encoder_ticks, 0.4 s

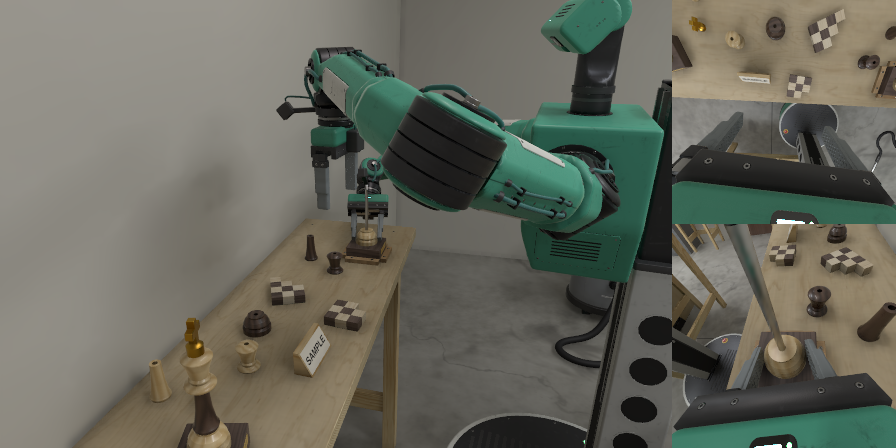R joints 80 42 -94 99 -49 52 -72, 537 -47 56, -24 76 -60, 95 31 1, 57. L joints 138 64 -114 118 117 -98 52, 449 325 294, 0 0 -100, 0 -100 0, 110. Torso joints 583. Camera 105 1088 553, 39 -85 -36, -91 -41 -2
2960,2528,973,3177,1490,2643,1226,57,3623,2771,746,3389,3380,933,2636,110,583

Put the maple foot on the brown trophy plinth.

2959,2527,972,3177,1489,2642,1226,81,3623,2771,746,3389,3380,933,2635,110,583
